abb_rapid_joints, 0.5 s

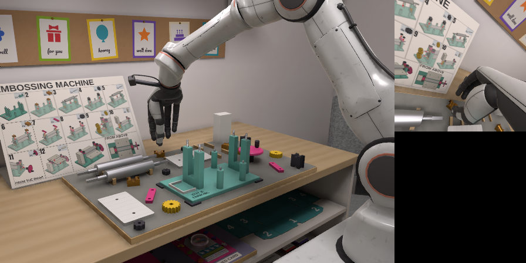R joints -6 29 87 -42 39 41, 785 29 84, 1 0 -100, 92 -39 1, 31, tips 21 40 177, 30 92 178, 6 93 178, -17 94 173, -39 96 155. Torso joints 474. Base. Camera -160 634 415, 75 -61 -27, -63 -78 2
MoveAbsJ [-5.9,29.5,87.1,-41.8,39.0,40.9], vmax, fine, tool0;
g_MoveTo 31.0;
Set_thumb [21.5,40.5,176.9];
Set_index [29.8,92.5,178.0];
Set_middle [5.7,93.2,177.6];
Set_ring [-17.5,93.7,172.9];
Set_little [-39.5,96.4,155.1];
Set_torso [474.0];
Set_base [0.0,0.0,0.0];

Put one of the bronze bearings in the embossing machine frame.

MoveAbsJ [-7.3,32.0,85.9,-48.0,42.9,50.9], vmax, fine, tool0;
g_MoveTo 30.7;
Set_index [29.8,92.4,178.0];
Set_middle [5.6,92.8,177.9];
Set_ring [-17.5,94.3,172.9];
Set_little [-39.4,96.8,155.1];
